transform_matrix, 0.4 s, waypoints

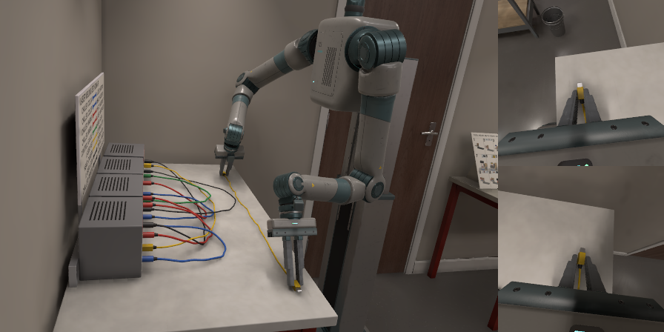R 348 -451 19, 0 -50 -87, -100 -1 0, 20. L 321 438 18, -1 50 -87, 100 3 0, 15. Base. Camera 720 1260 598, -26 -92 -29, -96 24 11
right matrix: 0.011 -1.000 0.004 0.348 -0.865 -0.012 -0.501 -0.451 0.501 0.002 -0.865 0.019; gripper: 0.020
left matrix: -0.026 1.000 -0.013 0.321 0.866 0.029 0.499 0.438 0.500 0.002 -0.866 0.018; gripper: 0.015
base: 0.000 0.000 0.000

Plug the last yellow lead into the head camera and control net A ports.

right matrix: 0.012 -1.000 0.005 0.348 -0.866 -0.013 -0.500 -0.452 0.500 0.002 -0.866 0.018; gripper: 0.000
left matrix: -0.025 1.000 -0.014 0.321 0.866 0.029 0.500 0.438 0.500 0.001 -0.866 0.018; gripper: 0.000
